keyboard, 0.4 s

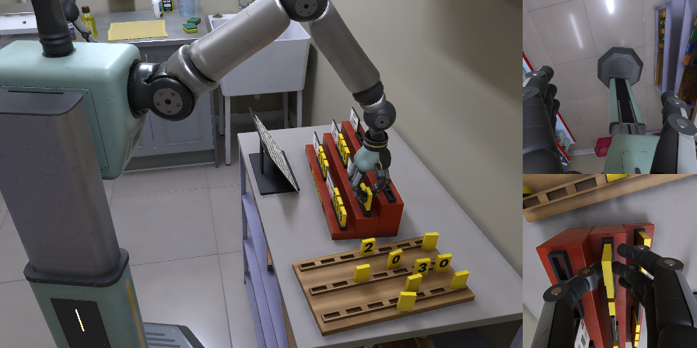R 284 745 975, 1 100 0, -100 1 -9, 6, tips 0 -15 145, 23 18 147, 0 8 146, -23 18 147. L -554 456 1289, 0 100 0, 100 0 -9, 126, tips 0 76 145, 23 -74 147, 0 -74 147, -23 -74 147. Base. Camera 890, 0 57 82, 100 0 0

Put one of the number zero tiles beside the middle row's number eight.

R> f8 x6
